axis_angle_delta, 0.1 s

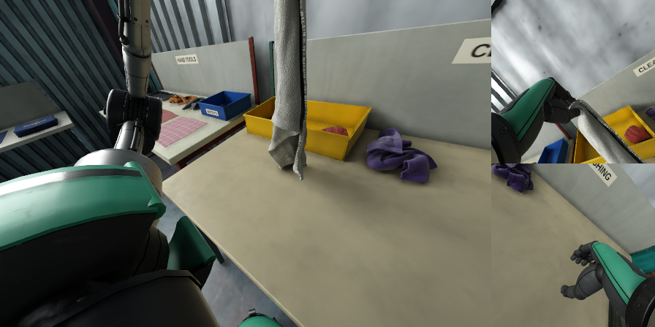R 440 -359 1001, 0 1 -100, 100 10 0, 59, tips 15 10 124, 21 84 126, 4 84 126, -12 85 122, -28 87 109. L 489 330 1316, 64 8 -76, -75 -11 -65, 0, tips 15 -39 125, 19 -53 126, 4 -49 126, -12 -47 122, -28 -49 109. Base. Head 49 31. Camera 147 68 1240, 45 64 -62, 74 -66 -15

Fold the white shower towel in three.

right position: 0.0 0.0 0.0; gripper: 5.9; thumb: 0.0 0.0 0.0; index: 0.0 0.0 0.0; middle: 0.0 0.0 0.0; ring: 0.0 0.0 0.0
left position: 0.8 -2.7 1.7; rotation: 0.09 -0.41 -0.91 4.2; gripper: 0.0; thumb: 0.3 -2.4 -1.0; index: 0.0 1.7 -0.7; middle: 0.1 0.8 -0.4; ring: 0.0 0.0 0.0; little: 0.0 0.0 0.0
base: 0.0 0.0 0.0
head: -0.1 0.0
